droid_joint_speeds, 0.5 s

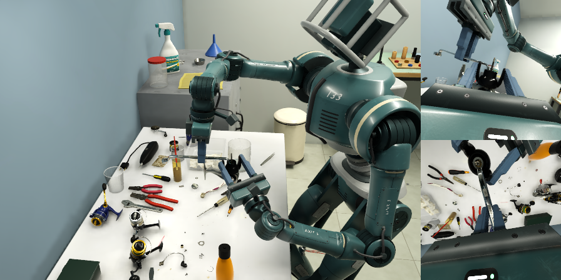R joints 102 3 -88 68 -82 94 -96, 507 42 1024, 6 2 -100, 32 95 3, 12. L joints 6 18 -9 108 -53 56 -76, 426 71 1009, 22 -88 43, -97 -20 9, 56. Torso joints 353. Base. Camera 691 967 1609, -19 -85 -49, -97 23 -2

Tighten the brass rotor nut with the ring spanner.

[0.06, 0.28, -0.05, 0.46, 0.08, 0.05, 1.41, 1.00, 0.00, 0.00, 0.00, 0.00, 0.00, 0.00, 0.00, 0.58, 0.000, 0.000, 0.000, 0.000]
